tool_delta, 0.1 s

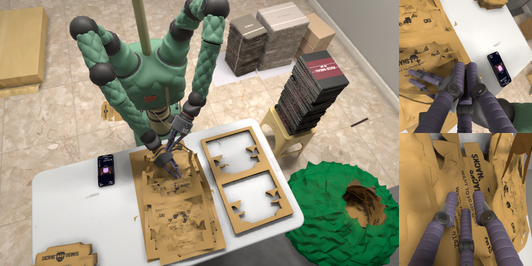R -61 1215 436, 60 52 -61, 37 -85 -37, 24. L -99 1004 479, -50 55 -67, -67 -73 -10, 5. Camera 1989, 3 87 49, 100 -4 0

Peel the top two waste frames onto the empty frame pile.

R499490507500500500501 L504503500500500500495
